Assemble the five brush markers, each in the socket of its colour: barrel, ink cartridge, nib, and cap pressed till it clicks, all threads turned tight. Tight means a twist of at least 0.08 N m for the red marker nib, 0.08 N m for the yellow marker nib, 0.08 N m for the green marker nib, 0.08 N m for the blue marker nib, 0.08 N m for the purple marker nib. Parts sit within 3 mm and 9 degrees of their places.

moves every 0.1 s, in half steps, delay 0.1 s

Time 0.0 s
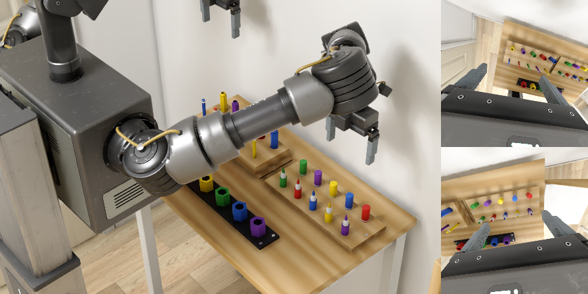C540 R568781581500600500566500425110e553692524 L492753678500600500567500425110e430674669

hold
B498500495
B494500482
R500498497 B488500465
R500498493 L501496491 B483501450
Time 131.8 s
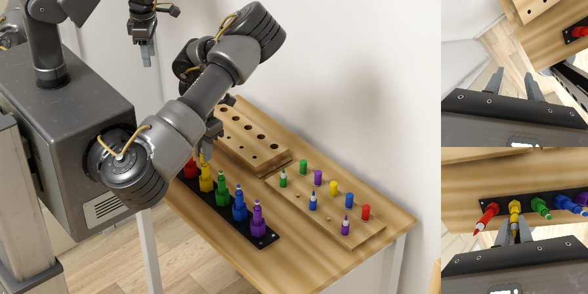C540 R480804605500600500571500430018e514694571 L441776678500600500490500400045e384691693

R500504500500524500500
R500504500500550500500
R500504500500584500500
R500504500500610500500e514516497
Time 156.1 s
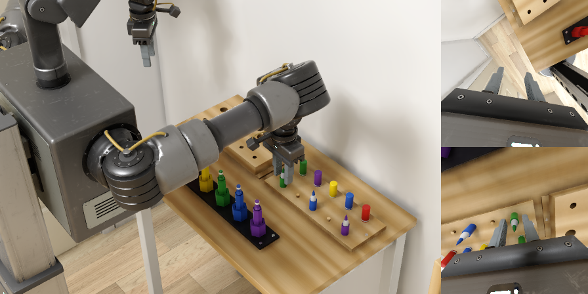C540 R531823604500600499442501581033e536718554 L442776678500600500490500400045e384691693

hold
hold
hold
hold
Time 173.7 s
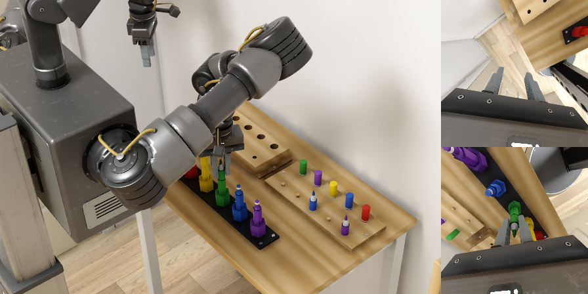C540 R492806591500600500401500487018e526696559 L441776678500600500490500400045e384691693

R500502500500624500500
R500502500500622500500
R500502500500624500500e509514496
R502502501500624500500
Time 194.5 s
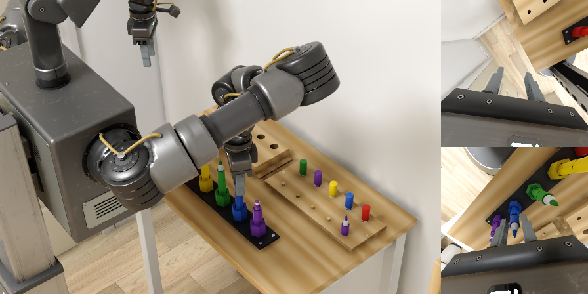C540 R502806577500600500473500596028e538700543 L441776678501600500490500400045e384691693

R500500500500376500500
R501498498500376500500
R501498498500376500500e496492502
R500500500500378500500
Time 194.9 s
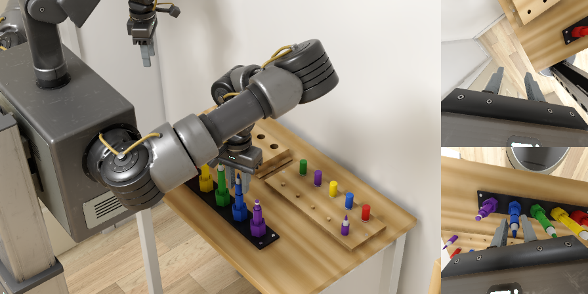C540 R502806577500600500408500540028e538699543 L441776678500600500490500400045e384691693

R500500500500376500500
R500500500500378500500e496492502
R500498500500376500500
R500498500500376500500
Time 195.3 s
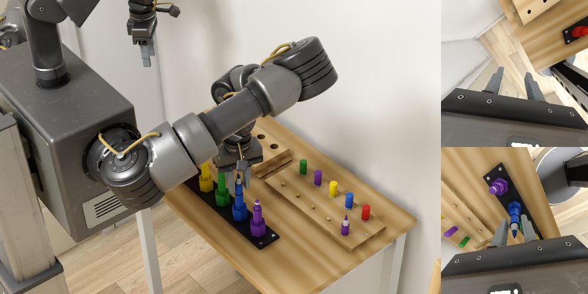C540 R503806577500600500411500455028e537698544 L441776678500600500490500400045e384691693

R498500499500390500500e497494501
R500500500500414500500
R500500500500444500483
R500498500500474500500
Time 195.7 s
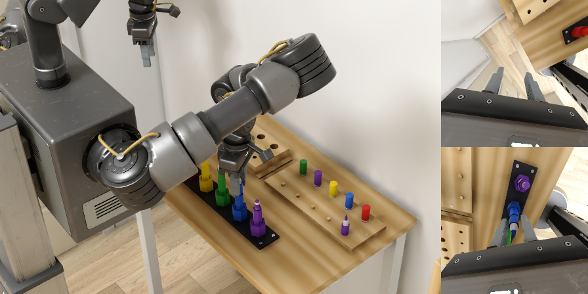C540 R502805577500600500467500405028e536696544 L441776678500600500490500400045e384691693

hold
R500500500
R500500500500514500500
R500500500500538500500
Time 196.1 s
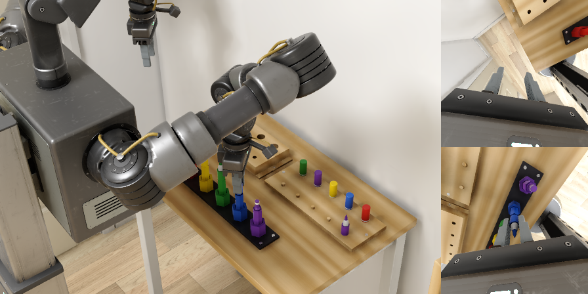C540 R503805577500600500479500402018e536696544 L441776678500600500490500400045e384691693

R500500500500568500500e504500498
R500500500500598500500
R500500500500616500500e500500500
R500500500500620500500
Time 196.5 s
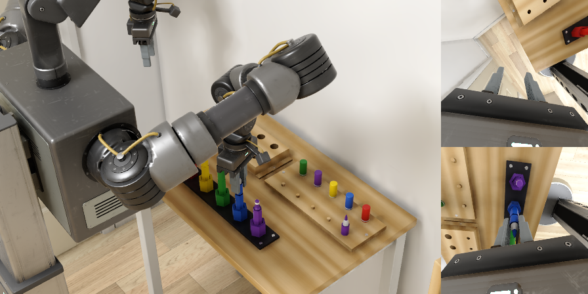C540 R502805577500600500438500422018e537697544 L441776678501600500490500400045e384691693

R500500500500624500500
R501500498501624498500
R501500498501624498500e503504499
R501502498500624500500
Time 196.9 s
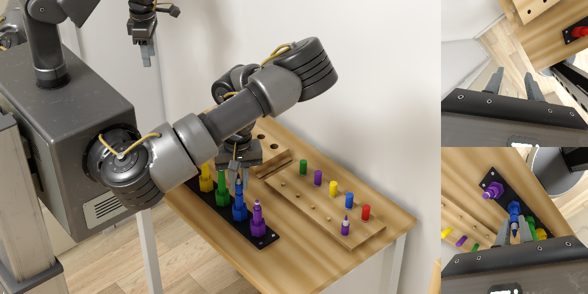C540 R502805577500600500400500496018e537698543 L441776678500600500490500400045e384691693

R500502500500624500500
R500500500500624500500e499504502
R501500498500624500500
R501500498500624500500
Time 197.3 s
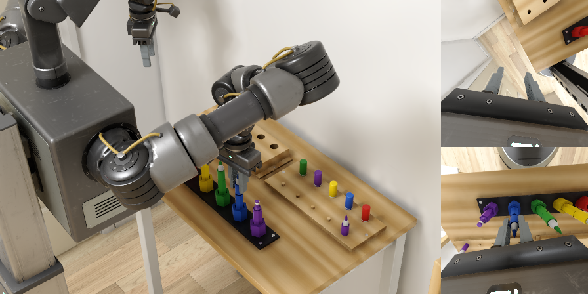C540 R502806577500600500433500575018e538699543 L441776678500600500490500400045e384691693

R501500498498624499500e499502502
R501502498498624499500
R501502498498624499500
R501502498500622500500e503506499
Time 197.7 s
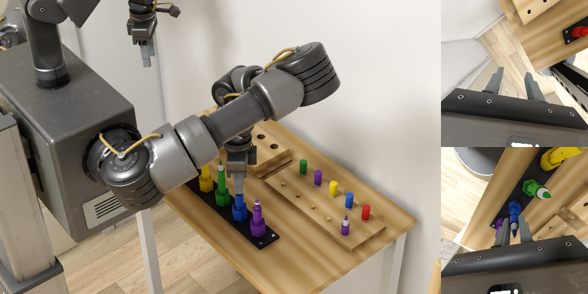C540 R502806577500600500516500599018e539700542 L441776678500600500490500400045e384691693

R501502498500624500500
R501502498500624500500
R501502498499624502500e500506500
R501502498499622502500
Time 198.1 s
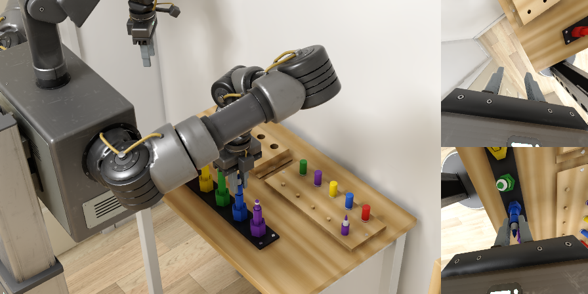C540 R502806577500600500586499551018e539702542 L441776678501600500490500400045e384691693

R501502498500610500500
R501502498500586500500
R501502498500556500510
R501502498500528500500
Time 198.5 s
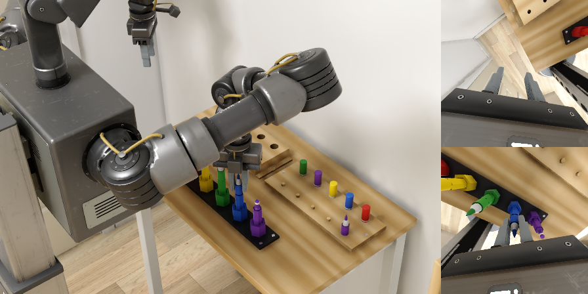C540 R502806577500600500597500478018e540703542 L441776678501600500490500400045e384691693

hold
hold
hold
R497498501
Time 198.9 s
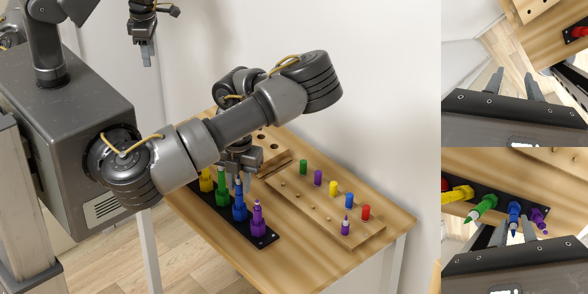C540 R503806577500600500594500465028e540704541 L441776678500600500490500400045e384691693

hold
hold
hold
R500500500500476500500
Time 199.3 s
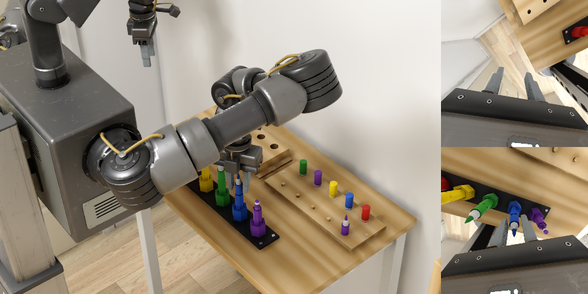C540 R502806577500600500594500466028e540703542 L441776678501600500490500400045e384691693

R500500500500446500500e495492504
R500500500498414499500
R500500500498392499500
R500500500500380500500e497494501
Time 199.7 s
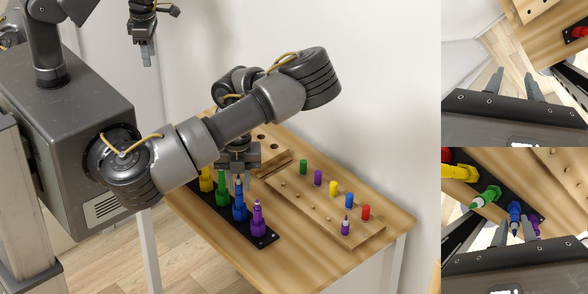C540 R502806577500600500600500509028e539702542 L441776678501600500490500400045e384691693

R500500500500376500500
R501500498500376500500
R500500500500376500500e500494500
R500500500500376500500
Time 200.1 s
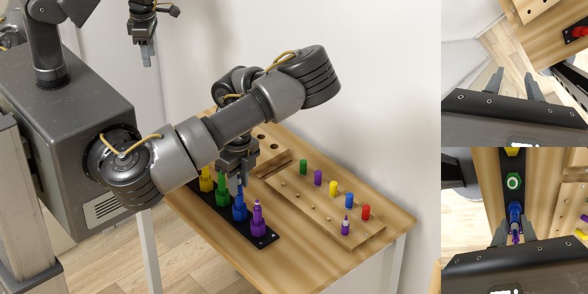C540 R502806577500600500557500582028e539702542 L441776678500600500490500400045e384691693

R500498500500374500500
R500500500500378500500e495492504
R500500500500378500500
R500500500500374500500
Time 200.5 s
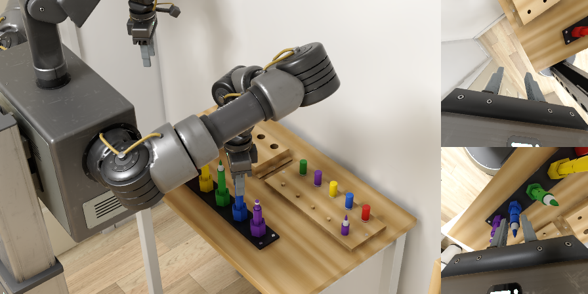C540 R503806577500600500473500596028e538700543 L441776678500600500490500400045e384691693

R498500499500374500500e496492502
R501500498500376500500
R501500498500376500500
R500498500500376500500e496490502
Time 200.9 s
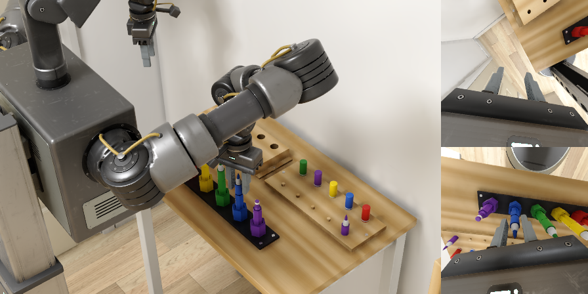C540 R503806577500600499409500541028e538699544 L441776678500600500490500400045e384691693

R500500500500376500500
R500500500500374500500
R498500499500378500500e500496500
R500500500500376500500
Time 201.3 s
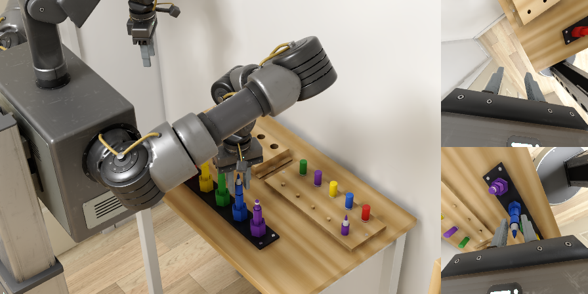C540 R503806577500600500411500455028e537698544 L441776678501600500490500400045e384691693

R500500500500380500500e496492502
R500500500500402500500
R500498500500428500483
R500498500500458500500
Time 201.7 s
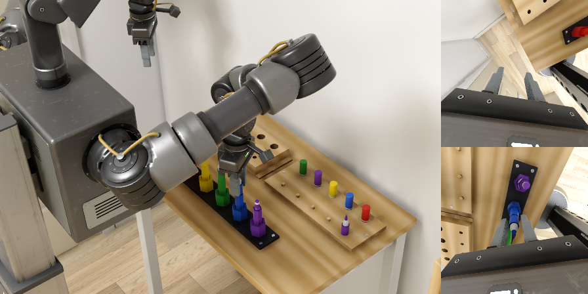C540 R502806577501600500467500406028e536697545 L441776678500600500490500400045e384691693

R500500500
hold
hold
hold
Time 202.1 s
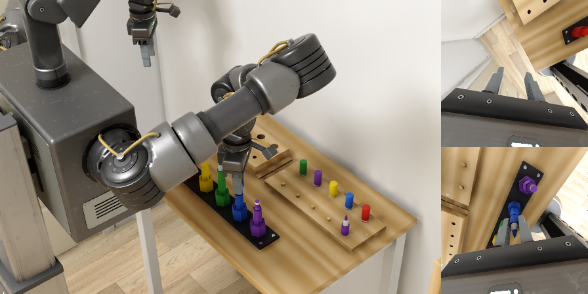C540 R503806577501600500478500402018e536697544 L441776678501600500490500400045e384691693

R500500500500504500500
R500500500500524500500
R500500500500550500500e500500500
R500500500502584501500
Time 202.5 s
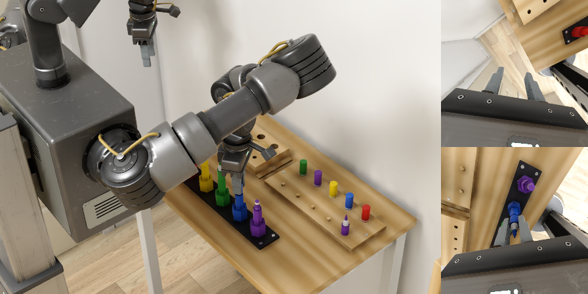C540 R503806577500600500467500405018e536697544 L441776678500600500490500400045e384691693

R500502500502608501500e505506496
R500502500500620500500
R500502500500624500500e502504501
R500502500500626500500
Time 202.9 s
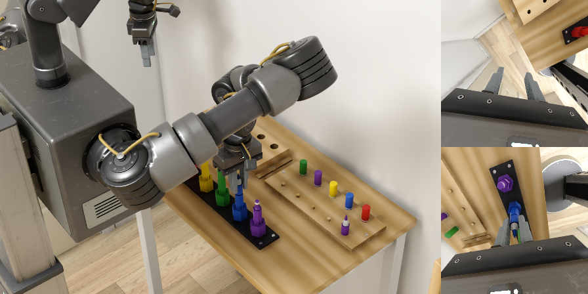C540 R502806577500600500411500454018e537698544 L441776678501600500490500400045e384691693

R501502498500624500500
R501502498500626500500e502506497
R501502498501624498500
R501502498499622497500
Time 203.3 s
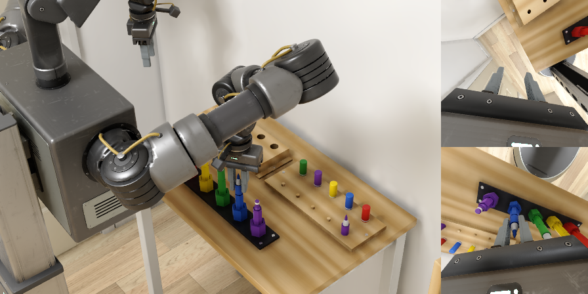C540 R502806577500600500408500539018e538699543 L441777678500600500490500400045e384691693

R501502498500624500500
R501502498500624500500e502504501
R501502498500624500500
R501502498498624499500
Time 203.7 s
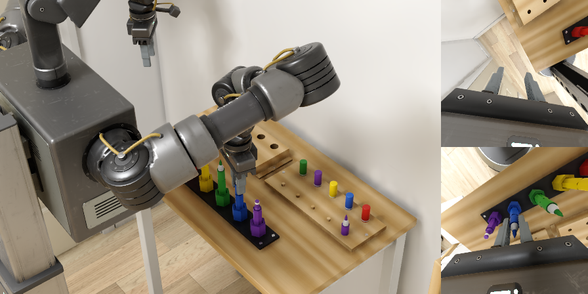C540 R502806577500600500471500596018e538700543 L441776678501600500490500400045e384691693

R501502498498626499500e502506501
R501502498500626500500
R501502498500624500500
R501502498499624502500e499504502
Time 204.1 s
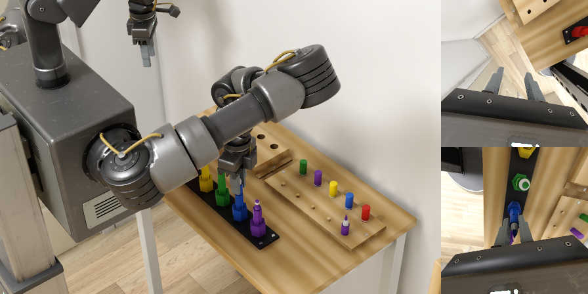C540 R502806577500600501556499583018e539702543 L441776678500600500490500400045e384691693

R501502498499624502500
R501502498500624500500
R499502497500618500500
R499502497500600500500e503506499
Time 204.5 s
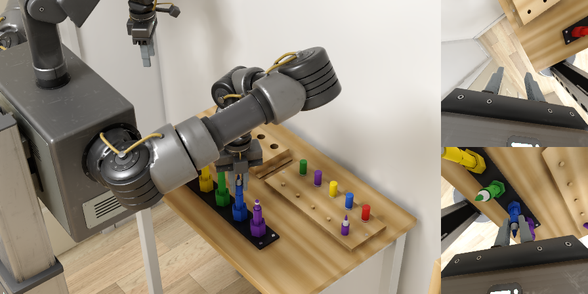C540 R502806577500600500599499511018e539703542 L441776678501600500490500400045e384691693

R501502498499574502510
R501502498499542502500
hold
hold
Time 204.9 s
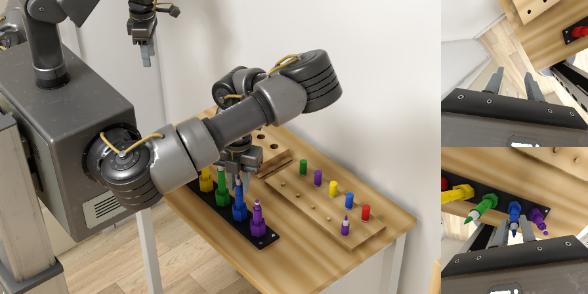C540 R503806577500600500594500466028e540704542 L441776678501600500490500400045e384691693

hold
hold
R498500499500474500500
R498500499500446500500
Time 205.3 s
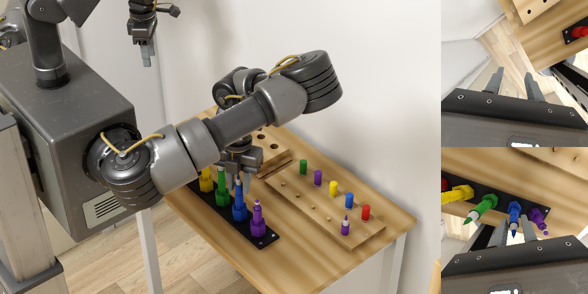C540 R503807577500600500595500467028e540704542 L441776678500600500490500400045e384691693

R500500500500416500500e494490506
R500500500500392500500
R500498500501378498500
R500500500500376500500
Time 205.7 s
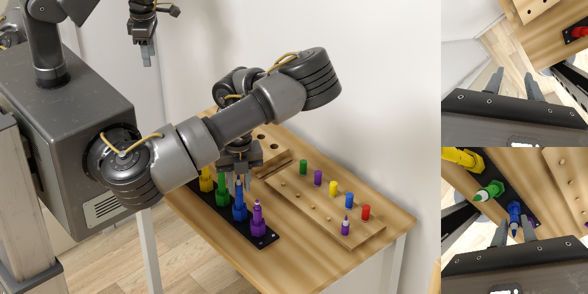C540 R503807577500600500595500531028e539703542 L441776678501600500490500400045e384691693

R500500500500378500500e495492504
R500500500500378500500
R500498500501376498500
R500498500500374500500e496492502
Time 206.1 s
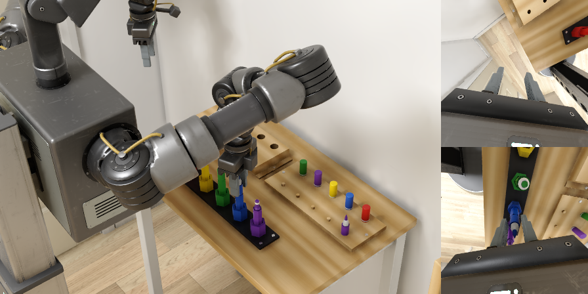C540 R502807577500600500538500593028e539702543 L441776678500600500490500400045e384691693

R500500500500376500500
R500500500500376500500
R498500499500378500500e495492504
R500500500500376500500
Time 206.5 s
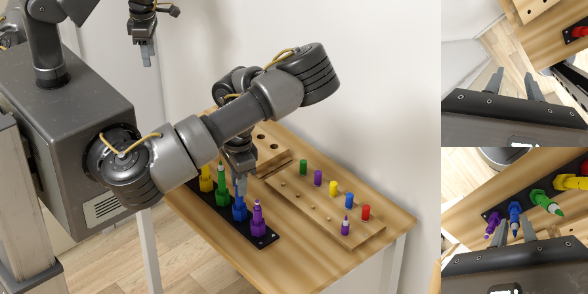C540 R503806577500600500452500588028e538701543 L441776678500600500490500400045e384691693

R500500500500376500500
R500500500500376500500e496494502
R501500498500376500500
R500500500500376500500
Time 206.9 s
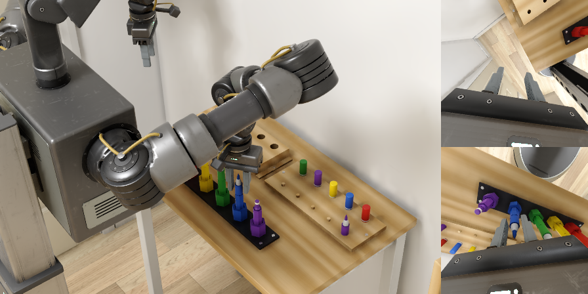C540 R503807577500600499402500519028e538699544 L441776678500600500490500400045e384691693

R500500500500376500500e495490504
R500500500500378500500
R500498500500376500500
R498500499500378500500
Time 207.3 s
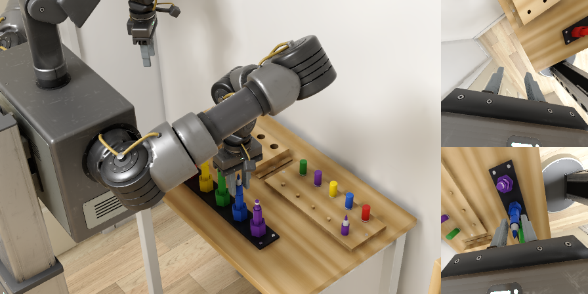C540 R503807577501600499422500437028e537698545 L441776678501600500490500400045e384691693

R500500500500400500500e500494500
R500500500500428500483
R500500500500460500500
hold
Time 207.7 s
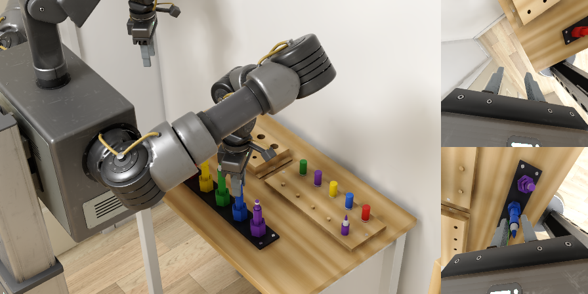C540 R502806577501600500476500403022e536697545 L441776678500600500490500400045e384691693

hold
R500500500500504500500
R500500500500524500500
R500500500500550500500e501500498
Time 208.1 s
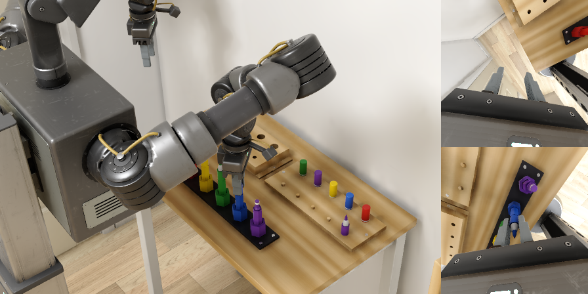C540 R502806577501600500476500403018e536697545 L441776678500600500490500400045e384691693

R500500500500584500500
R500500500500608500500e504504498
R500500500500620500500
R501500498500624500500e501500498
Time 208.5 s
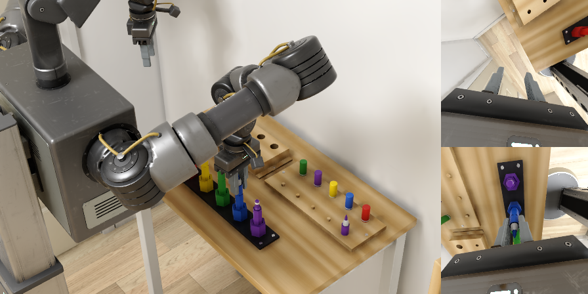C540 R502806577500600500423500436018e537698544 L441776678501600500490500400045e384691693

R501500498500624500500
R501500498501622498500
R501500498501624498500
R501500498500624500500e504506498
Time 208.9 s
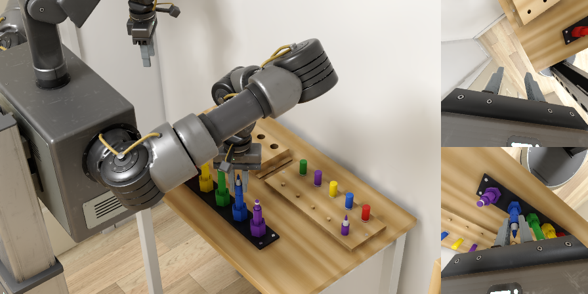C540 R502807577500600500402500518018e537699544 L441776678501600500490500400045e384691693

R500500500500624500500
R500500500498622499500e501504503
R501500498498624499500
R501500498500624500500e500502500
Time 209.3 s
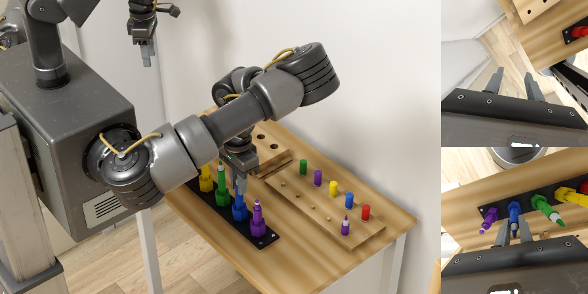C540 R502807577500600500451500587018e538701543 L441776678500600500490500400045e384691693

R501500498500624500500
R501500498500624500500
R501500498498622499500e498502503
R501500498498624499500
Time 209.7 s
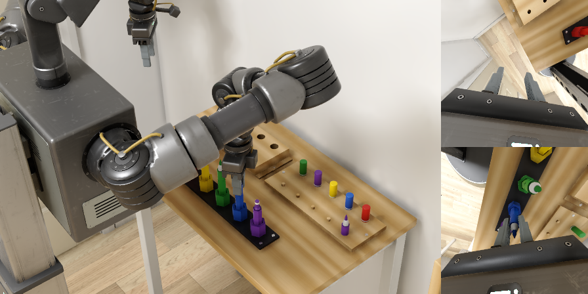C540 R502807577500600501536500593018e539702542 L441776678501600500490500400045e384691693

R501500498500626500500
R501500498500626500500e504506498
R500500500500624500500
R500500500500622500500
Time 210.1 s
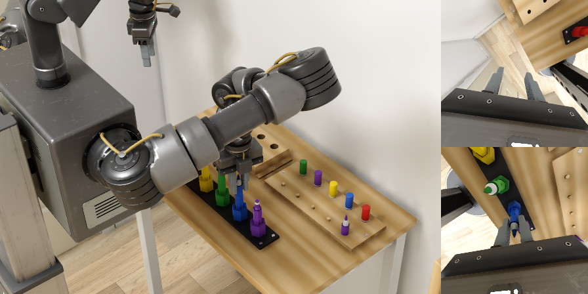C540 R503807577500600500595500532019e539703542 L441776678501600500490500400045e384691693

R499500502500600500500e505504496
R500500500502576501514
R500500500500542500500
R500500500500516500500
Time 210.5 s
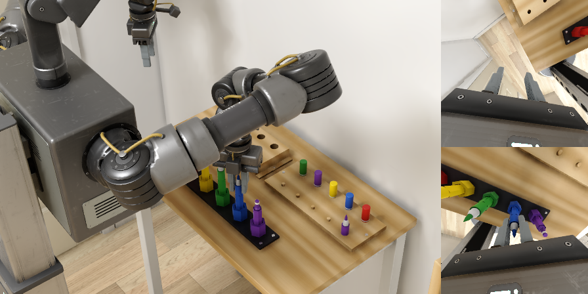C540 R502807577500600500595500469025e540704542 L441777678500600500490500400045e384691693

R500500500
hold
hold
R500490500500492500500
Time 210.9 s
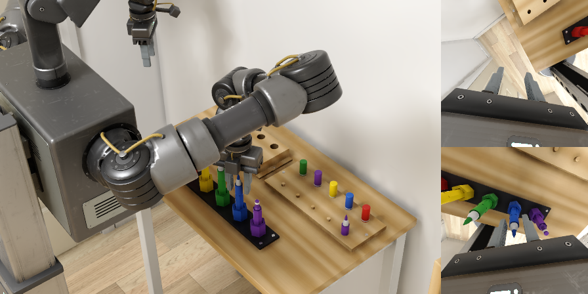C540 R502807577500600500594500466033e540704542 L441776678500600500490500400045e384691693

R500474500500482500500
R500442500500460500500
R501416498500438500500e485424475
R507414497500424500500e485422467
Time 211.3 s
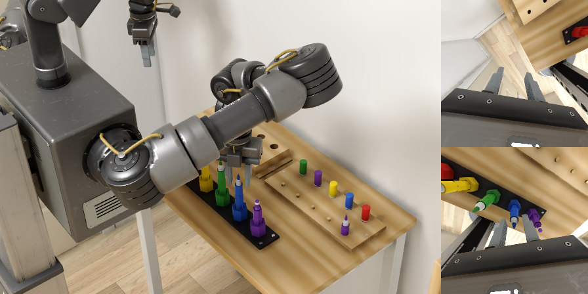C540 R503799577500600500599500485033e539699540 L442776678500600500490500400045e384691693

R518430494500418500500
R548460487500418500500
R581484479500416500500
R604498472500416500500e524504426
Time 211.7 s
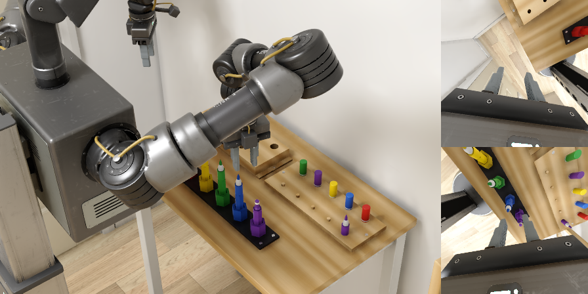C540 R509786575500600500591500541033e538687532 L441776678501600500490500400045e384691693

R612502470500416500500e520504428
R613500468500416500500e514504436
R612502470499414497500e512504442
R611510472499416497500e518524452
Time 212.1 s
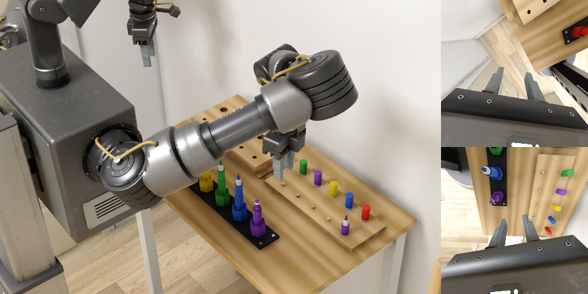C540 R532787569499600500552500585033e543689517 L441776678500600500490500400045e384691693

R611528472499418497500e521542461
R607556471500420500500e525564471
R601580473501424498500e526580481
R585594477501436498500e523582493
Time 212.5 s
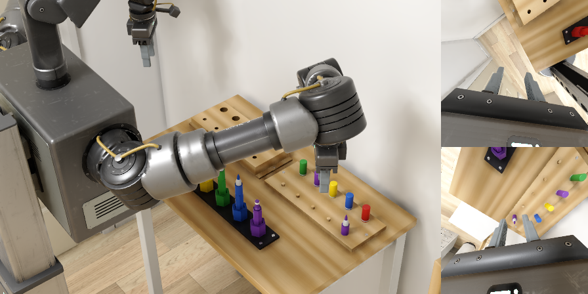C540 R554794563499600500497500600033e547696508 L441776678501600500490500400045e384691693

R567594482499450497500
R538566491499470497500
R515534498
R502512501501496498500
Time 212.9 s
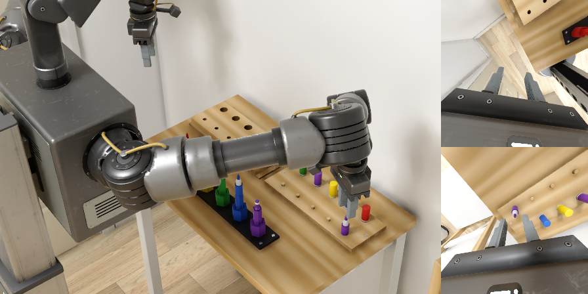C540 R566810560500600499468500595033e550710509 L442776678500600500490500400045e384691693

hold
hold
hold
hold
